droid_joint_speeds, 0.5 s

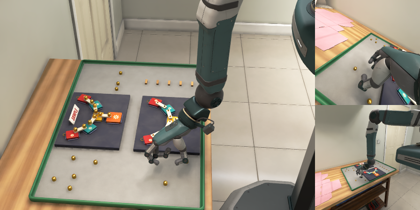R joints -30 69 111 -41 31, 483 277 49, -3 34 -94, 100 10 0, 27, tips 16 18 108, 16 76 108, 7 43 74. Torso joints 875. Base. Camera 429 1045 945, 8 -75 -66, -100 -10 -1

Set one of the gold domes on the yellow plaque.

[-0.05, 0.11, -0.15, 0.04, -0.01, 0.90, 0.002, 0.009, 0.000, 0.003, -0.015, 0.000, -0.002, 0.000, 0.002, 0.000, 0.000, 0.000, 0.000]
